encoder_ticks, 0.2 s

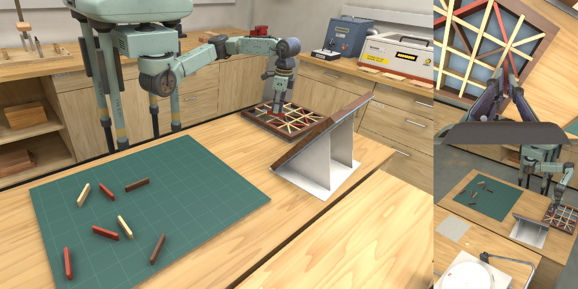R joints -105 102 78 102 -104 -99 -28, 524 384 84, 0 -1 -100, 47 -88 0, 7. Torso joints 617. Base. Camera 1146 -441 548, -65 53 -55, 61 79 4
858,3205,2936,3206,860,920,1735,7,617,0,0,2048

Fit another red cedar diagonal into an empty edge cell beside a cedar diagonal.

853,3203,2954,3117,887,916,1765,0,618,0,0,2048
